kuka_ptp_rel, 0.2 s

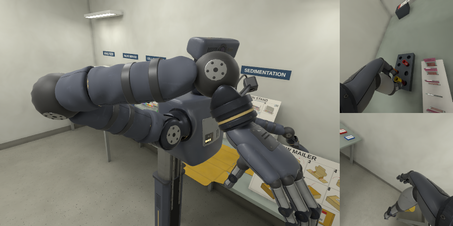R joints 9 120 21 118 109 -69 37, 424 -330 533, 0 0 -100, 100 0 0, 96, tips 15 -12 123, 21 106 124, 4 106 125, -13 107 122, -28 104 102. L joints -28 56 27 77 55 -43 11, 363 700 67, 0 0 -100, -83 -55 0, 4, tips 15 -32 124, 16 -57 125, 6 -44 66, -10 -40 58, -21 -39 53. Torso joints 813. Base. Camera 482 -610 777, -66 66 -36, 71 71 2

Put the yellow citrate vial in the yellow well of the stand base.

L: PTP_REL {A1 -3.40, A2 0.09, A3 4.72, A4 3.40, A5 -0.01, A6 -2.62, A7 1.75}
L: GRIP(0.0)
L: SET_middle({middle_x 0.0, middle_y -0.1, middle_z -1.4})
L: SET_little({little_x -0.5, little_y -1.1, little_z -1.0})
